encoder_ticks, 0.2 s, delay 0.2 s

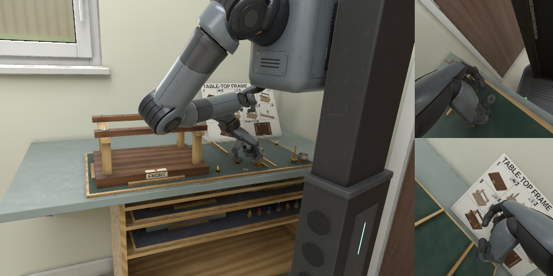R joints 71 86 -110 124 18 -41 97, 518 -262 164, 0 -1 -100, 100 -1 0, 13, tips 18 26 108, 26 67 109, 6 44 75, -13 40 66. L joints 25 30 -67 112 63 -69 -57, 285 -52 38, 0 0 -100, 60 80 0, 13, tips 17 -25 108, 26 -67 109, 6 -44 74, -13 -40 67. Torso joints 770. Base. Camera -419 670 432, 76 -58 -29, -60 -80 4
2852,3027,799,3464,2258,1583,3148,13,18,26,108,26,67,109,6,44,75,-13,40,66,2327,2388,1280,3324,2769,1258,1405,13,17,-25,108,26,-67,109,6,-44,74,-13,-40,67,770,0,0,2048

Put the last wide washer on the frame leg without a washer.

2852,3027,799,3464,2259,1583,3148,14,18,25,107,26,67,109,6,44,74,-13,40,66,2322,2380,1273,3290,2773,1275,1380,14,17,-25,108,26,-67,109,6,-44,74,-13,-41,67,770,0,0,2048
